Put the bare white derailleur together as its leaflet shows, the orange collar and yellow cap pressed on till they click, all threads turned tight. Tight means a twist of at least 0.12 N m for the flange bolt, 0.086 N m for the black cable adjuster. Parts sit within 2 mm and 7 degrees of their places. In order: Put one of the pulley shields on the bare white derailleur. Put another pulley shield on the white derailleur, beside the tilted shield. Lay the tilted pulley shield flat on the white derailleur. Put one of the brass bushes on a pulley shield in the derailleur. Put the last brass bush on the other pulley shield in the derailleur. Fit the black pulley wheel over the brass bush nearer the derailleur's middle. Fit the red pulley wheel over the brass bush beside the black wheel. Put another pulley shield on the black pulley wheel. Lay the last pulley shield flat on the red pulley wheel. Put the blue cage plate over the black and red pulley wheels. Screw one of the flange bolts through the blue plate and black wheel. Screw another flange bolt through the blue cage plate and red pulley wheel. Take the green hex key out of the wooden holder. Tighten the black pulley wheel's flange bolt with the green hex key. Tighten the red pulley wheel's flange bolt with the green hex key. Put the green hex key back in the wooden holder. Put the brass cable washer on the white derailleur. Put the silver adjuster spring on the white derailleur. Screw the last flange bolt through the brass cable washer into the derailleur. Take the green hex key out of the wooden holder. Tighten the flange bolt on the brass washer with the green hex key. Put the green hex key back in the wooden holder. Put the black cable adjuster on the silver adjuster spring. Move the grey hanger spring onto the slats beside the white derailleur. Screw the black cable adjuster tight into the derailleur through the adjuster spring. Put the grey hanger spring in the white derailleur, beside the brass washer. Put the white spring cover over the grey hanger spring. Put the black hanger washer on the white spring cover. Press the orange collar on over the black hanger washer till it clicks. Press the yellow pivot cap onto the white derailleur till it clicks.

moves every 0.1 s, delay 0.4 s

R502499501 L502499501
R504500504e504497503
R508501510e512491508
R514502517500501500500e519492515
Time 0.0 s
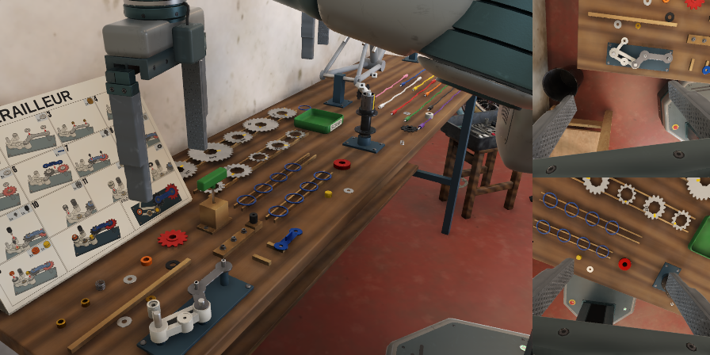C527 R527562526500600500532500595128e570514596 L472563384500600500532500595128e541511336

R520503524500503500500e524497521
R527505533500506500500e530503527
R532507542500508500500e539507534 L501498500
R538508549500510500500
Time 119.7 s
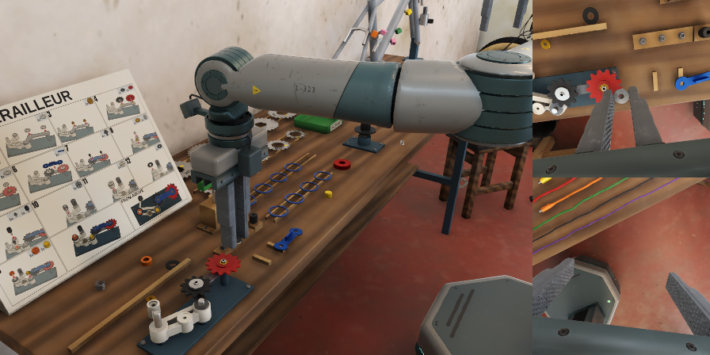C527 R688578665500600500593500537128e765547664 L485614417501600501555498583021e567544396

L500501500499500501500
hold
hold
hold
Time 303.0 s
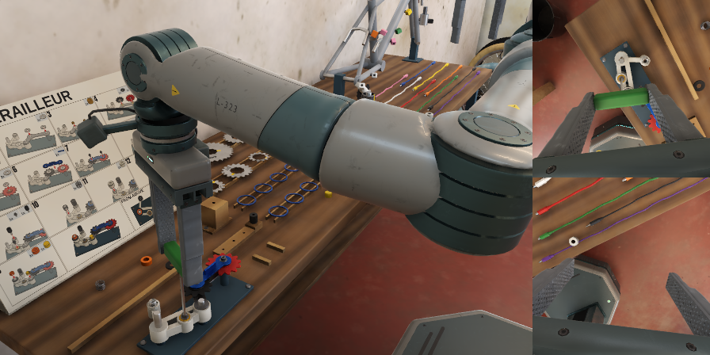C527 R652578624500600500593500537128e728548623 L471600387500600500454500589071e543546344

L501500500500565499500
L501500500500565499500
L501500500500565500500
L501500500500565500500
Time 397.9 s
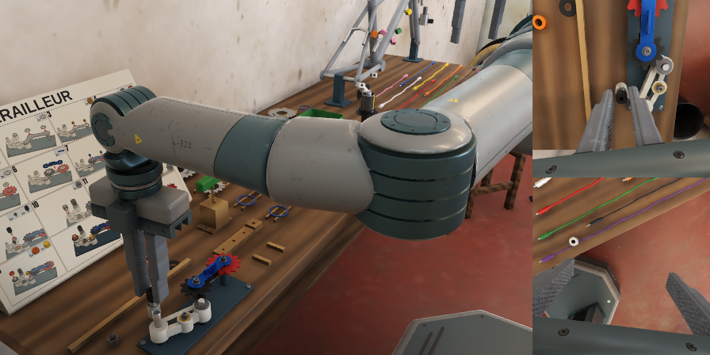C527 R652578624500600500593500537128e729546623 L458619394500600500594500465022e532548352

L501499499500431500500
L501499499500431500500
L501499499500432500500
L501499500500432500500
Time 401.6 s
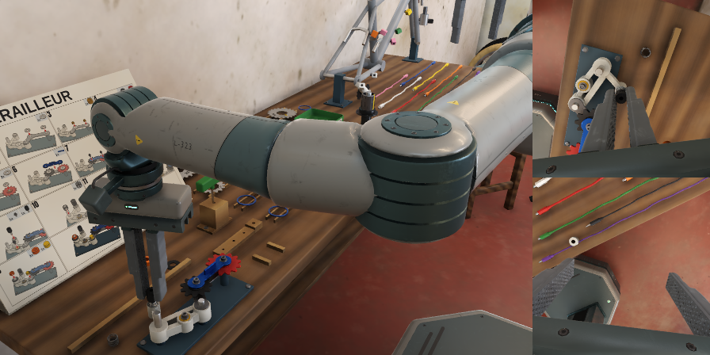C527 R652578624500600500593500537128e729546623 L458619394500600500404500528014e533548352

L501499500500574500500
L501499500500574500500
L501499500500573500500
L501499500500573500500
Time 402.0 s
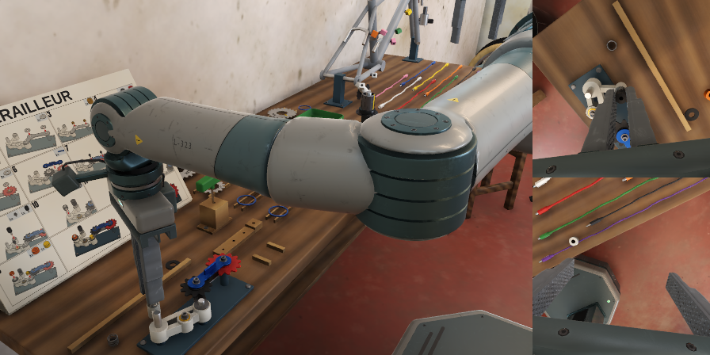C527 R652578623500600500593500537128e729545622 L458619394500600500457500590014e533548352

L501499500500573500500
L501499500500574500500
L501499500500574500500
L501499500500574500500
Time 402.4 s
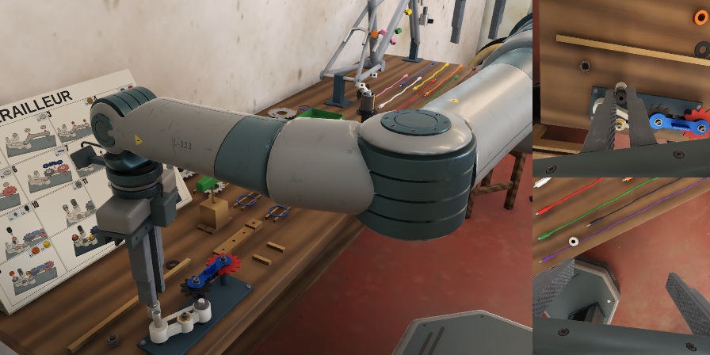C527 R651578623500600500593500537128e729545622 L458619394500600500538500592014e532548352

L501499500500573500500
L501499500500573500500
L501499501500573500500
L501499501500574500500
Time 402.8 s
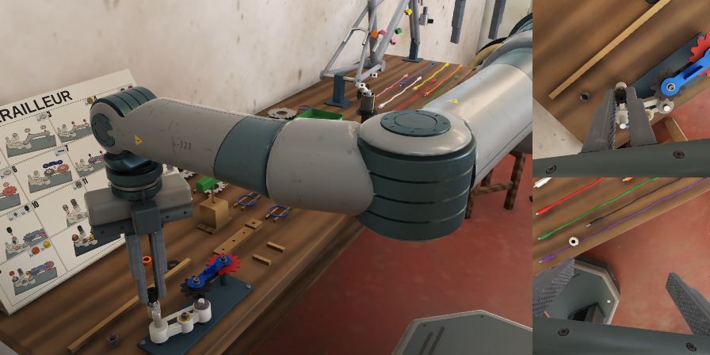C527 R651578623500600500593500537128e729545622 L458619394500600500594500534014e532548352

L501499501500574500500
L501499500500574500500
L501499500500573500500
L501499500500573500500
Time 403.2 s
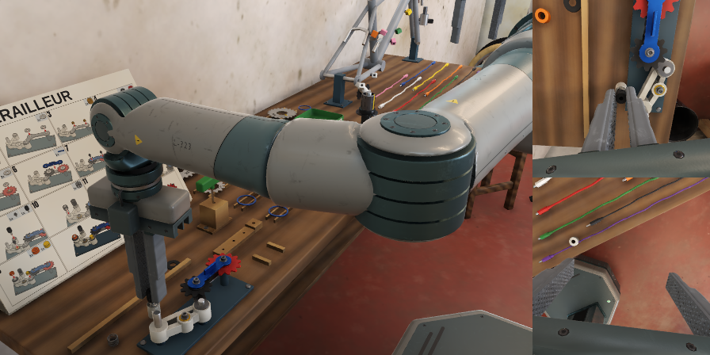C527 R651578623500600500593500537128e729545622 L458619394500600500583500444014e532548352

L501499500500570500500
L501499500500551500500
hold
hold
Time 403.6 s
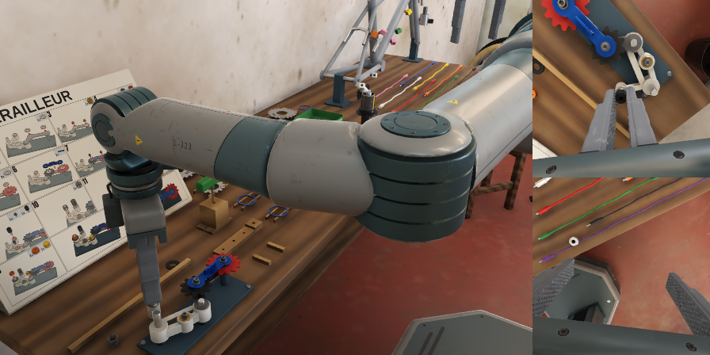C527 R651578623500600500593500537128e729545622 L458619394500600500514500401014e533548352

hold
hold
hold
L501498500500500500510
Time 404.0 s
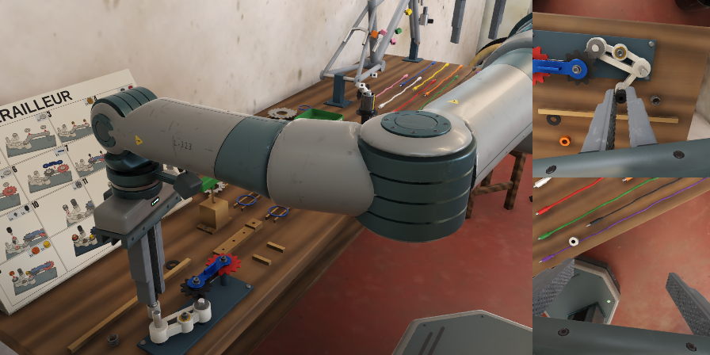C527 R652578623500600500593500537128e729545622 L458619394500600500462500408014e533548352

L501498500500500500507
hold
hold
L501499500500488500500
L501499500500466500500
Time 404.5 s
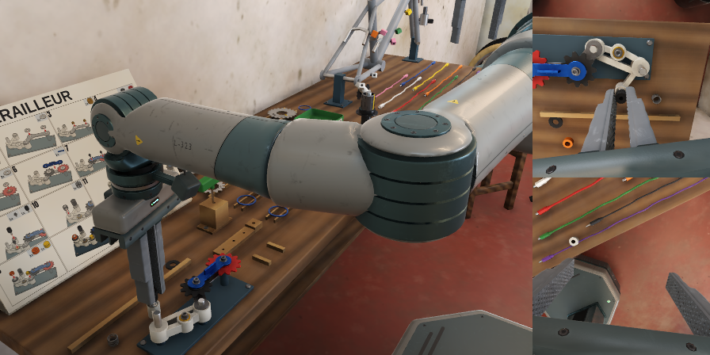C527 R652578624500600500593500537128e729545622 L458619394500600500460500408024e533548352

L501499500500444500500
L501499499500432500500
L501500499500428500500
L501500499500427500500
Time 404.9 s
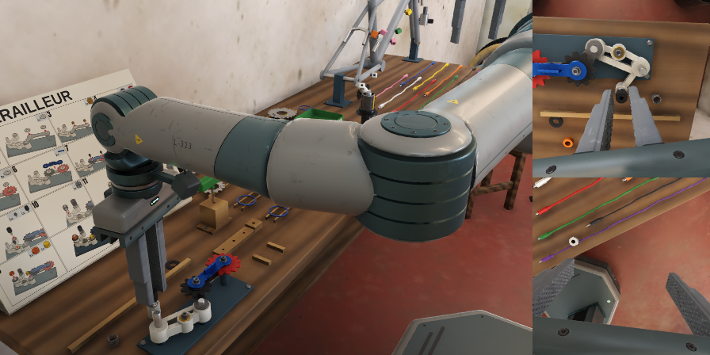C527 R652578624500600500593500537128e729545622 L458619394500600500466500406021e532548352

L501499500500427500500
L501499500500427500500
L501499500500427500500
L501499500500426500500
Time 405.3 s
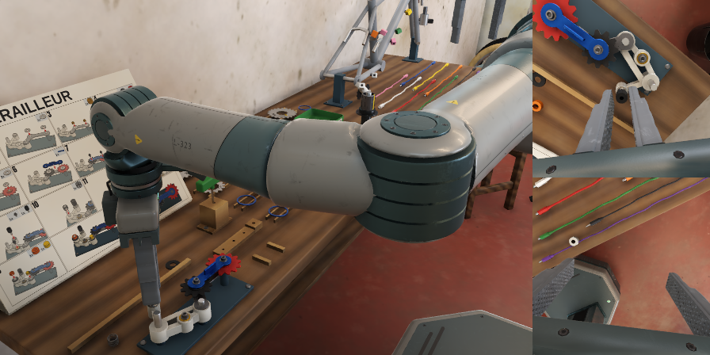C527 R652578624500600500593500537128e729545622 L458619394500600500538500408021e532548352

L501499500500426500500
L501499500500426500500
L501499500500427500500
L501499500500427500500
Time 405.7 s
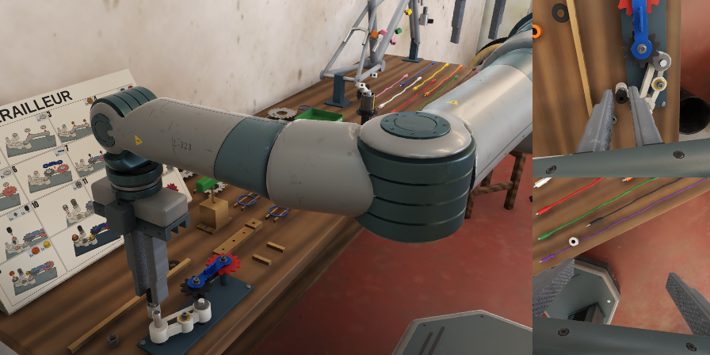C527 R652578624500600500593500537128e729545622 L458619394500600500594500466021e532548352

L501499499500427500500
L501499499500426500500
L501499499500426500500
L501499500500426500500
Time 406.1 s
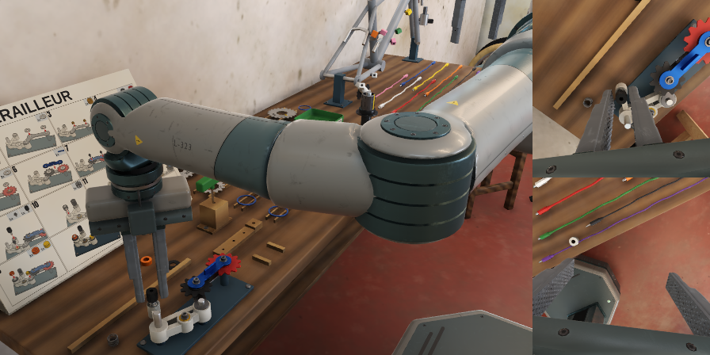C527 R652578624500600500593500537128e729545622 L458619394500600500592500538021e532548352

L501499500500427500500
L501499500500427500500
L501499500500427500500
L501499500500426500500
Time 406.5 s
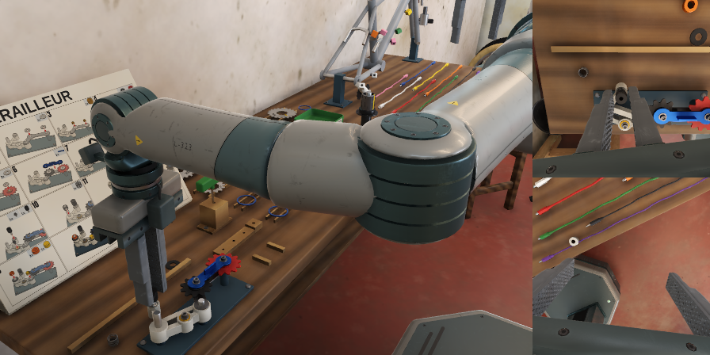C527 R652578624500600500593500537128e729545622 L458619394500600500533500594021e533549352

L501499500500426500500
L501499500500427500500
L501499500500427501500
L501499500500427501500
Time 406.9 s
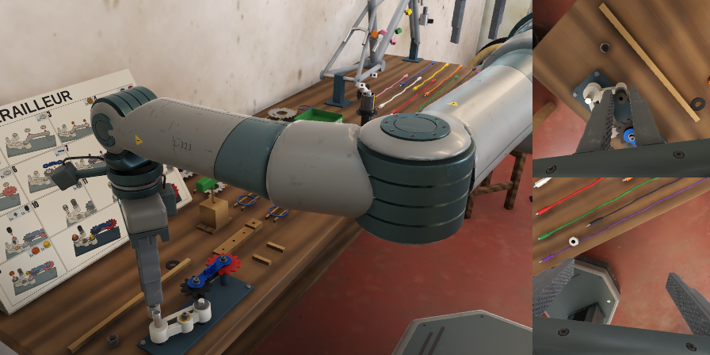C527 R652578624500600500593500537128e729545622 L458619394500600500453500588021e532549352

L501499499500426501500
L501499499500426500500
L501499499500439500500
L501500500500461500500
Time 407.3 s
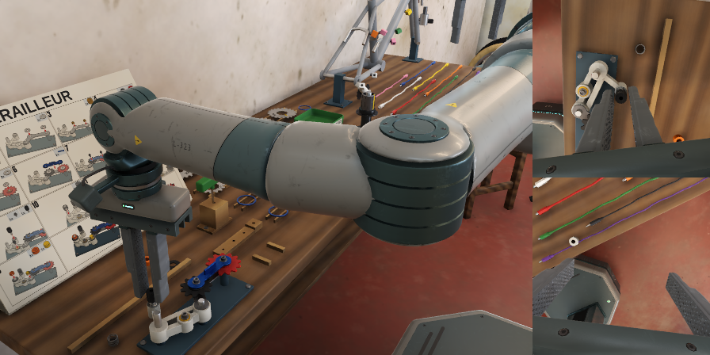C527 R651578624500600500593500537128e729545622 L458619394500600500401500514021e532549353

hold
hold
hold
hold
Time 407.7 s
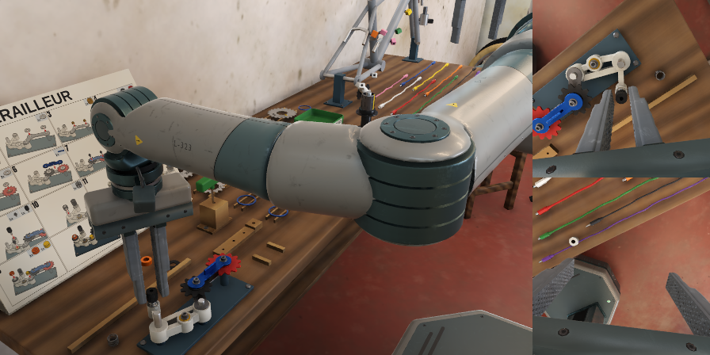C527 R652578624500600500593500537128e729545622 L458619394500600500420500440021e532549353

L501499500500500500478
hold
hold
hold
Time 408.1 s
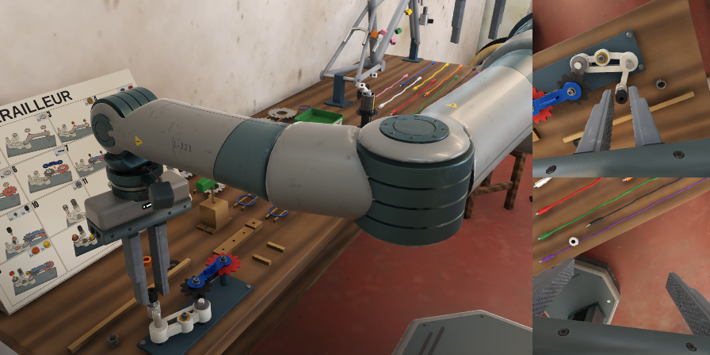C527 R652578624500600500593500537128e729545622 L458619394500600500426500433021e532549353

L501499500500513500500
L501499500501535500500
L501499500501556500500
L501499500501568500500
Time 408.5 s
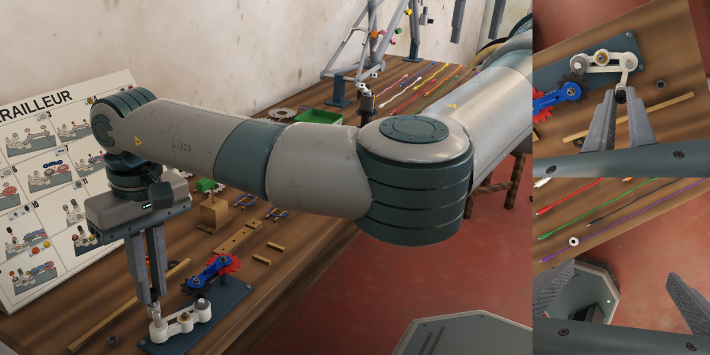C527 R651578623500600500593500537128e729545622 L458619394500600500426500433014e532549353

L501499500500572500500
L501499500500573500500
L501499500500573500500
L501499500500573500500
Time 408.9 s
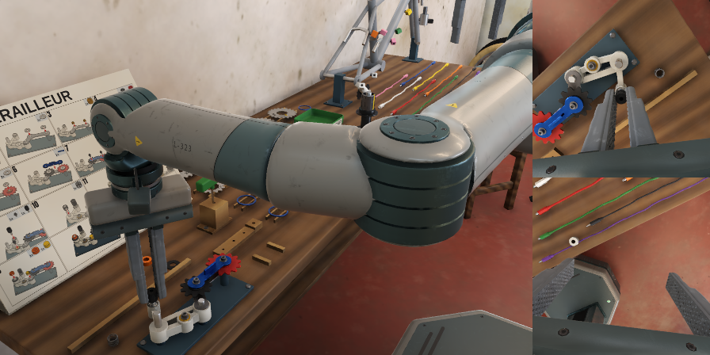C527 R652578624500600500593500537128e729545622 L458619394500600500403500477014e532549352

L501498500500574500500e499498500
L501498500500574500500
L501498500500574500500
L501498500500573500500
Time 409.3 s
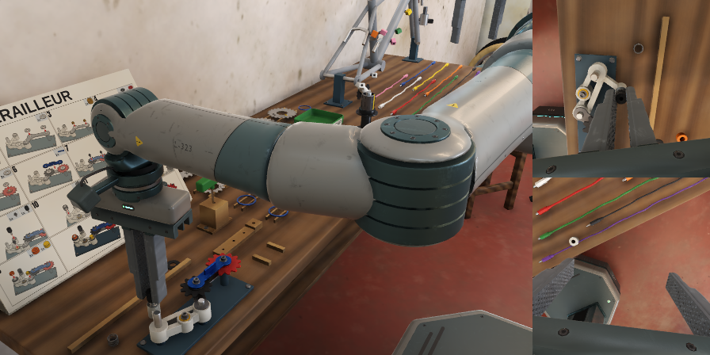C527 R651578623500600500593500537128e729545622 L458619394500600500412500548014e533549352

L501498500500573500500
L501498500500573500500
L501498500500574500500
L501498500500574500500
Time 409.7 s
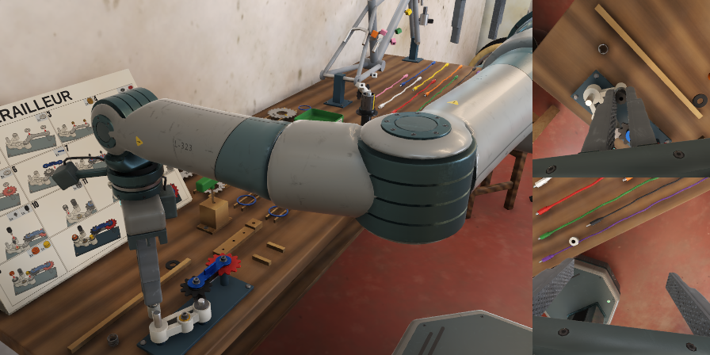C527 R651578623500600500593500537128e729545622 L458619394500600500477500597014e533548352

L501498500500574500500
L501498500500573500500
L501498500500573500500
L501498500500574500500
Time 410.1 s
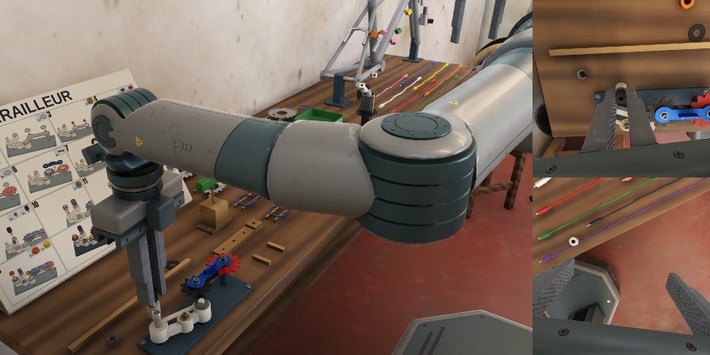C527 R651578623500600500593500537128e729545622 L458619394500600500557500583014e533548352

L501498500500574500500
L501498500500574500500
L501498500500573500500
L501498500500573500500
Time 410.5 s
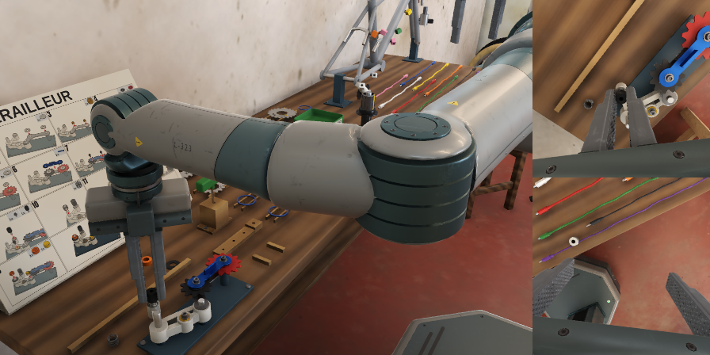C527 R651578623500600500593500537128e729545622 L458619394500600500600500503014e533549352

L501498500500573500500
L501498500500574500500
L501498500500574500500
L501498500500574500500
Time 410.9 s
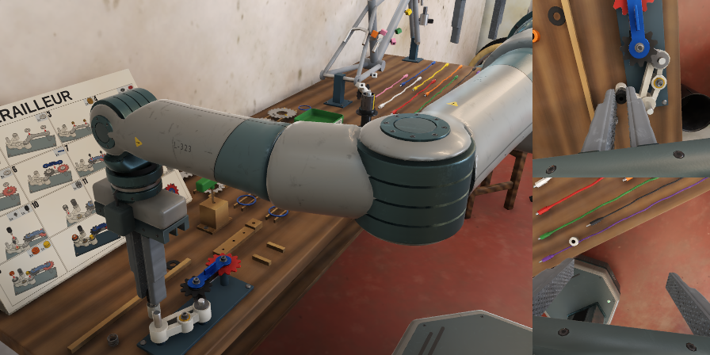C527 R651578623500600500593500537128e729545622 L458619394500600500569500428014e533549352

L501498500500561500500
L501498500500539500500
hold
hold
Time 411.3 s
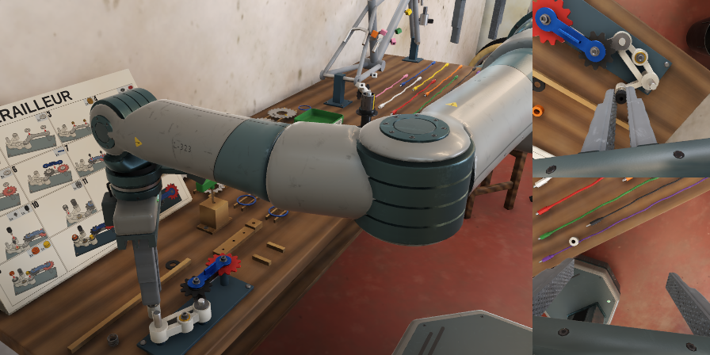C527 R651578623500600500593500537128e729545622 L458619394500600500492500400014e532549353

hold
hold
hold
hold
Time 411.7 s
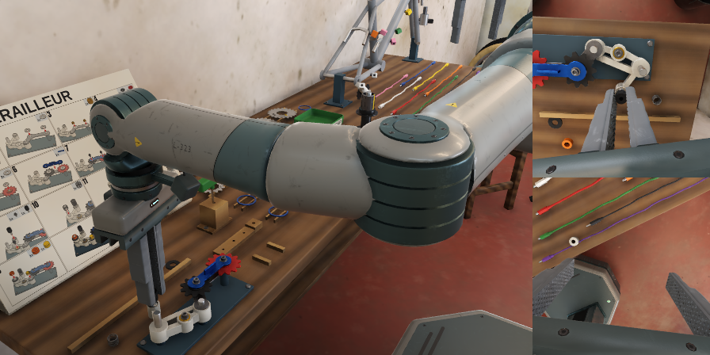C527 R651578623500600500593500537128e729545622 L458619394500600500460500408014e532549353

L501497500
hold
hold
L501497500500500501510
L501497500500500501508
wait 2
L501499500500488500500
L501499500500468500500
L501499500500448500500
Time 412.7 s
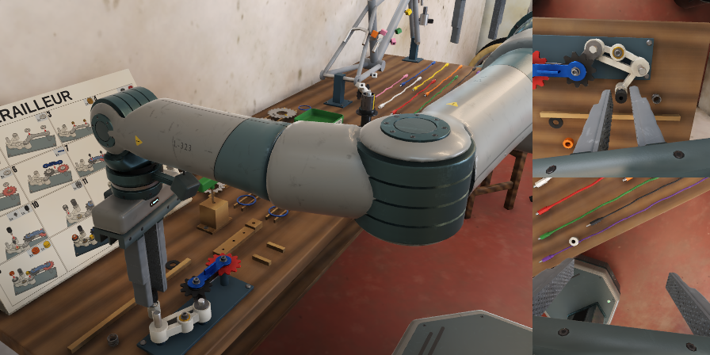C527 R651578623500600500593500537128e729545622 L458619394500600500459500409023e533549352

L501499500500437500500
L501499499500433500500
L501499499500432500500
L501499499500432500500
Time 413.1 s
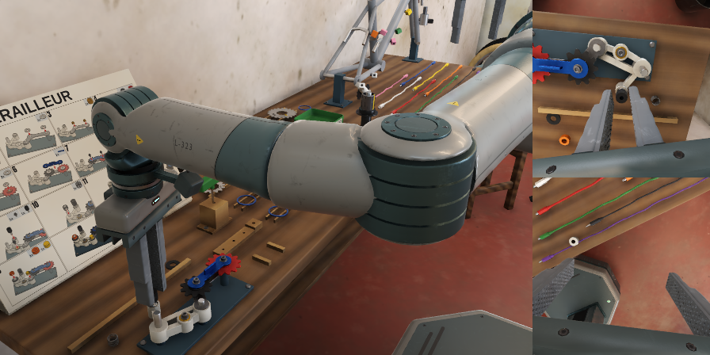C527 R651578624500600500593500537128e729545622 L458619394500600500478500402022e533549352

L501499500500432500500
L501499500500432500500
L501499500500432500500
L501499500500432500500
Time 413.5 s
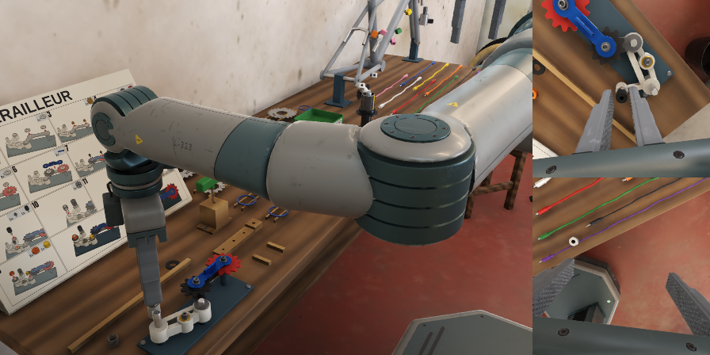C527 R652578624500600500593500537128e729545622 L458619394500600500542500409022e532549352

L501499500500432500500
L501499500500432500500
L501499500500432500500
L501499500500431500500
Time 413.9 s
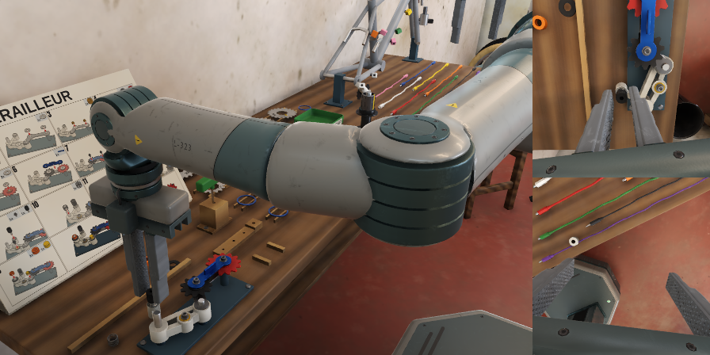C527 R651578624500600500593500537128e729545622 L458619394500600500597500474022e532549353

L501499500500431500500
L501499499500432501500
L501499499500432501500
L501499499500444500500
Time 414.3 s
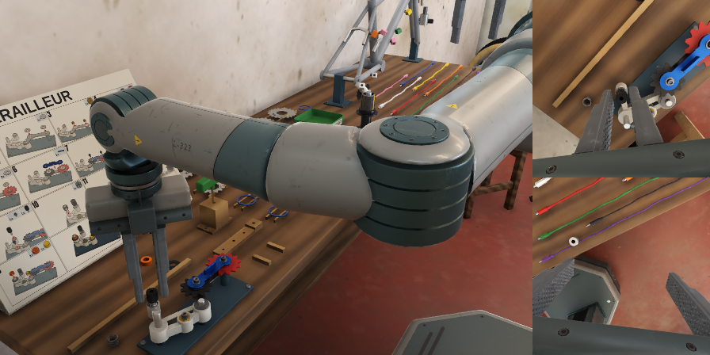C527 R652578624500600500593500537128e729545622 L458619394500600500592500540022e532550353

L501500500500464500500
hold
L501500500
hold
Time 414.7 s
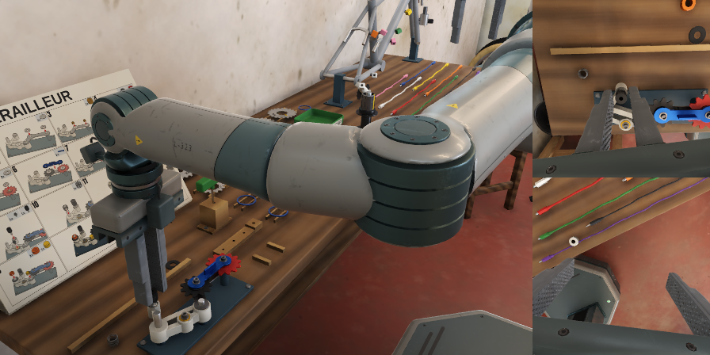C527 R651578624500600500593500537128e729545622 L458619394500600500537500593022e533549352

hold
L501499500500500500477
L501499500
hold
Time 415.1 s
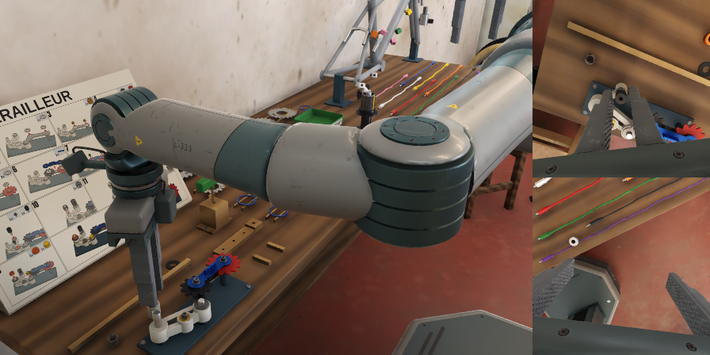C527 R651578624500600500593500537128e729545622 L458619394500600500506500600022e532550353

hold
L501499500501512500500
L501499500501532500500
L501499500500551500500
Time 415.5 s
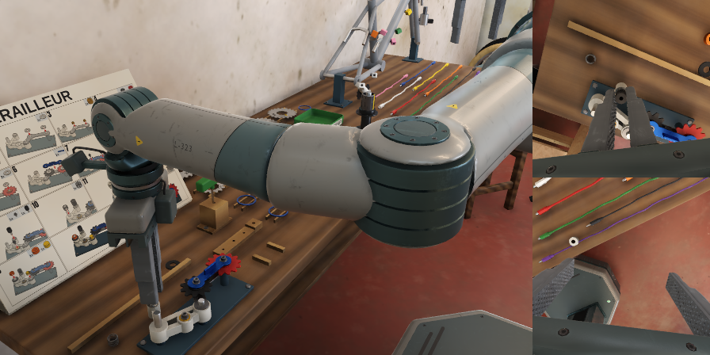C527 R652578623500600500593500537128e729545622 L458619394500600499506501600015e532550353

L501499500500563500500
L501499500500567500500
L501499500500568500500
L501499500500568500500
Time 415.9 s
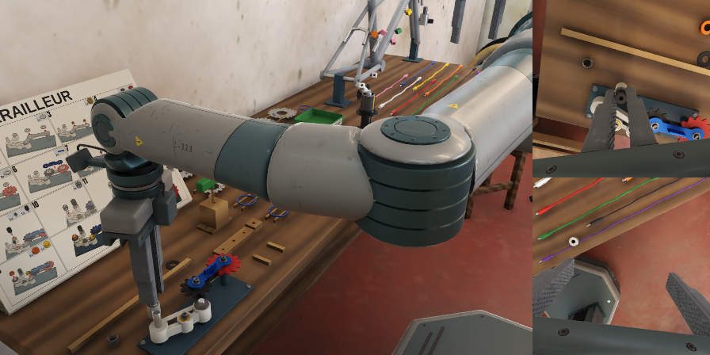C527 R651578624500600500593500537128e729545622 L458619394500600500533500594015e533549352

L501499500500568500500
L501499500500568500500
L501499500500568500500
L501499500500568500500
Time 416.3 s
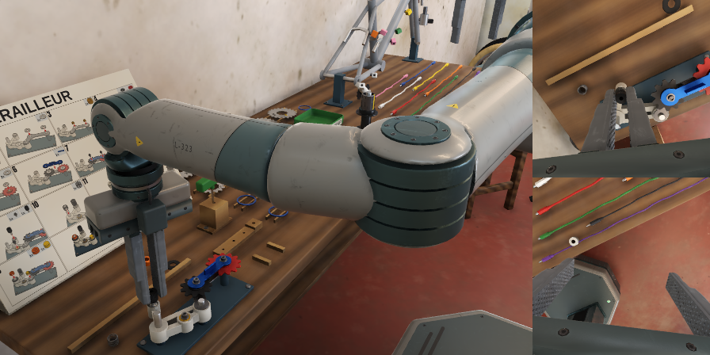C527 R652578623500600500593500537128e729545622 L458619394500600500584500554015e533549352

L501499500500569500500
L501499500500569500500
L501499500500569500500
L501499500500569500500
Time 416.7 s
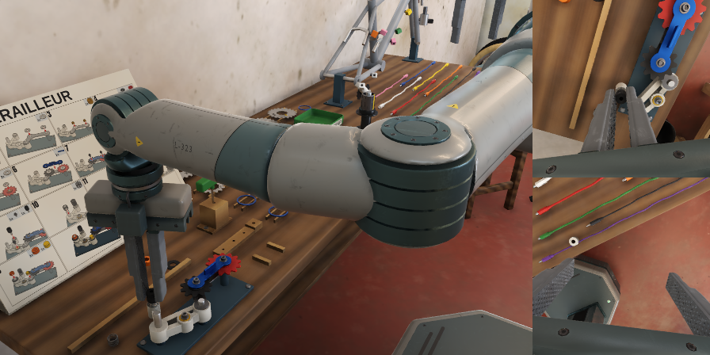C527 R652578624500600500593500537128e729545622 L458619394500600500596500470015e533550352

L501499500500569500500
L501499500500569500500
L500499500500569500500
L500499500500557500500
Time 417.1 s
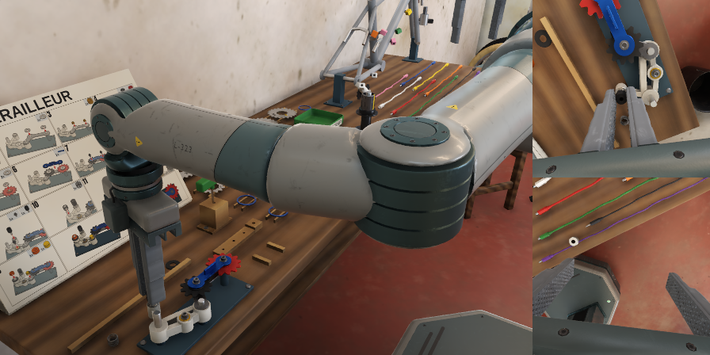C527 R652578624500600500593500537128e729545622 L458619394500600500556500417015e532550353

L501499500501536500500
L501499500501517500500
hold
hold
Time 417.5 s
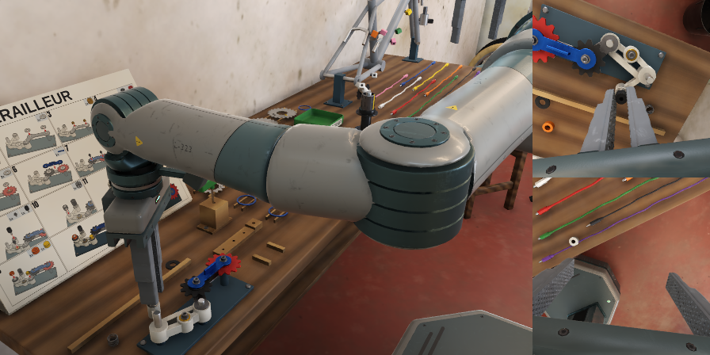C527 R652578623500600500593500537128e729545622 L458619394500600499482499402015e532550353

hold
L501499500500500500510
L501499500500500500507
hold
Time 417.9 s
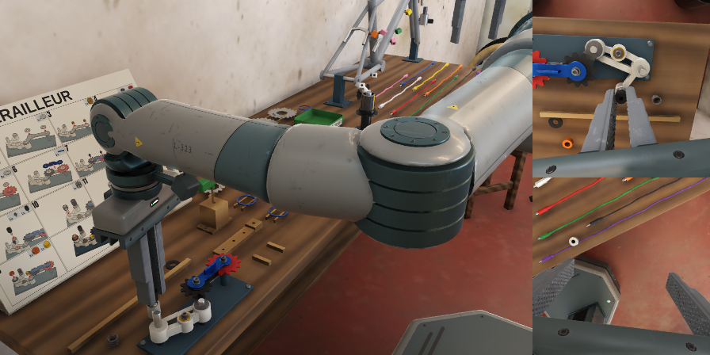C527 R652578623500600500593500537128e729545622 L458619394500600500460500408015e532550352

hold
hold
hold
L501498500
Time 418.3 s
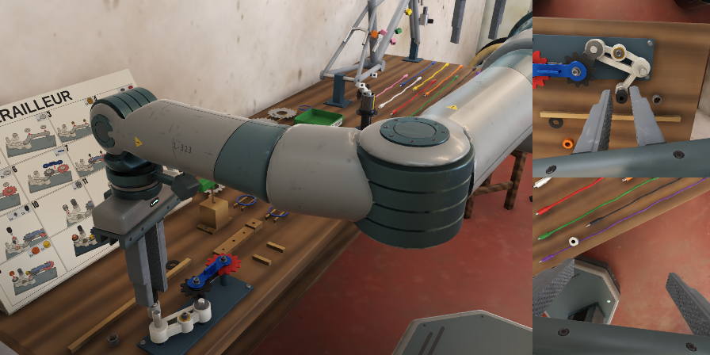C527 R652578624500600500593500537128e729545622 L458619394500600500460500408021e532550353

L501492500
L501486500500497501500
L498483498500480501500
L496483496500461500500
L492487493500446500500e495503504
L489491492500440500500e494505506
L486494490500438500500e493506507
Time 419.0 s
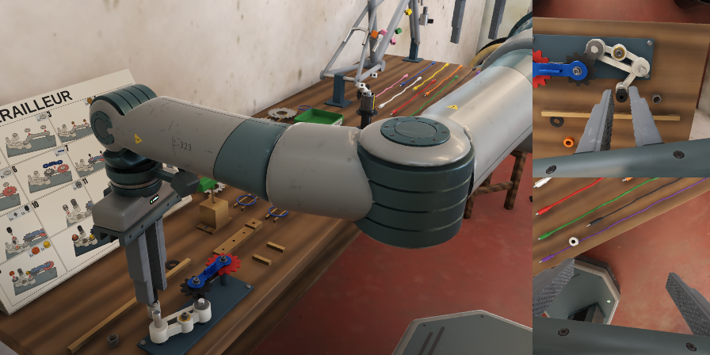C527 R651578624500600500593500537128e729545622 L458617394500600500461500408022e532550352

L486497489500437500503
L485499489500437500500
L486500489499437500500
L485501490499437500500
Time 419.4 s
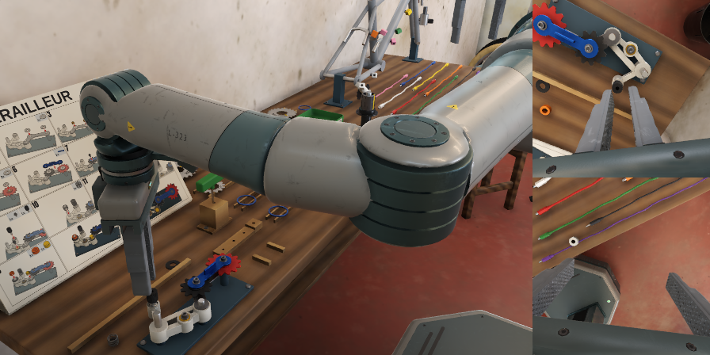C527 R651578624500600500593500537128e729545622 L455613392500600500519500402022e531550354

L486502490499437500500
L487505490500437501500
L489508491500437501500
L493512494500437501500
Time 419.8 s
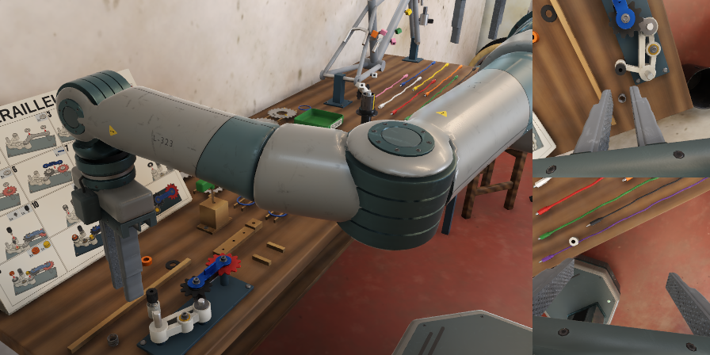C527 R652578624500600500593500537128e729545622 L451612389500600500573500432025e529553356

L496515496500437500500
L498517498499437500500
L500518499499440500500
L501517500500452500500
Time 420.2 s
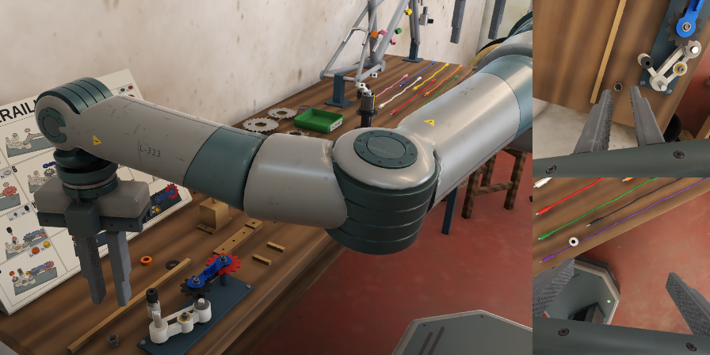C527 R651578624500600500593500537128e729545622 L446614385500600500600500497025e527556359

L501515500500468500500
L501510500500483500500
L501505500
hold
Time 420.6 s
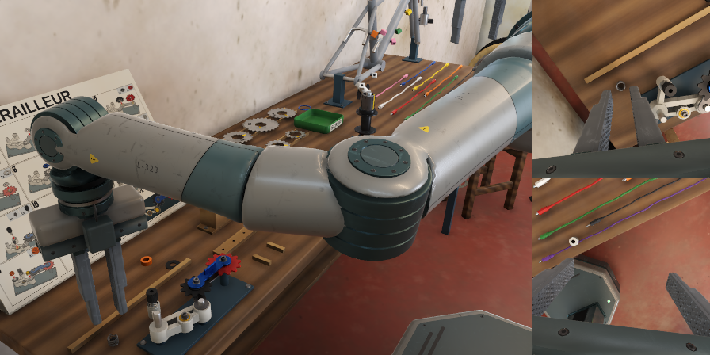C527 R652578623500600500593500537128e729545622 L445620384500600500577500563025e526558360

hold
hold
Re497505502 L501506499e500508500
L500513499
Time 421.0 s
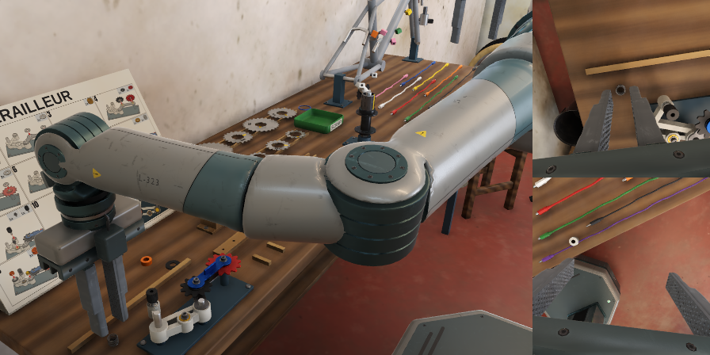C527 R651578623500600500593500537128e729545622 L445624384500600500556500583025e526560360

L500518499
L500515499
L501512499
L502507500
hold
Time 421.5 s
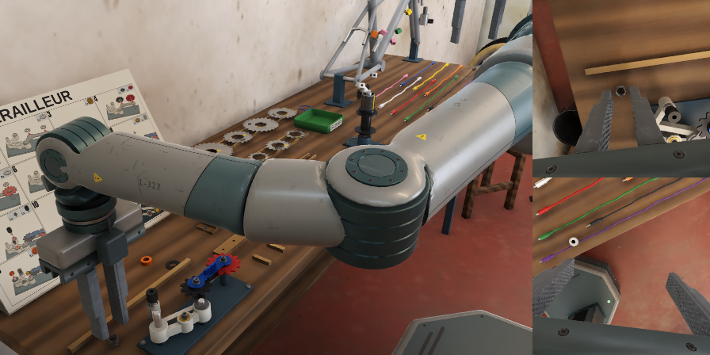C527 R652578624500600500593500537128e729546623 L445627384500600500556500583025e526562360

L501501500
hold
L501500500500500501488
L501499500
